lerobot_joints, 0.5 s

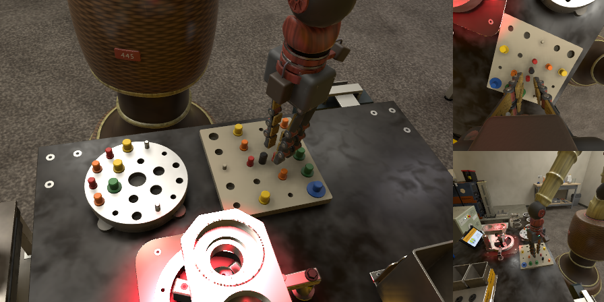R joints -38 22 37 88 0 33 84, 473 351 58, 0 0 -100, -71 -71 0, 24. Torso joints 143. Base. Camera 920 265 547, -65 0 -76, -10 99 8
{"j1.pos": -38.4, "j2.pos": 22.1, "j3.pos": 36.9, "j4.pos": 87.6, "j5.pos": -0.2, "j6.pos": 33.1, "j7.pos": 83.7, "grip.pos": 18, "t1.pos": 143.3, "forward.pos": 0.0, "left.pos": 0.0, "turn_left.pos": 0.0}

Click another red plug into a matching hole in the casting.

{"j1.pos": -38.4, "j2.pos": 23.4, "j3.pos": 37.4, "j4.pos": 87.0, "j5.pos": -0.2, "j6.pos": 31.8, "j7.pos": 83.6, "grip.pos": 18, "t1.pos": 143.3, "forward.pos": 0.0, "left.pos": 0.0, "turn_left.pos": 0.0}
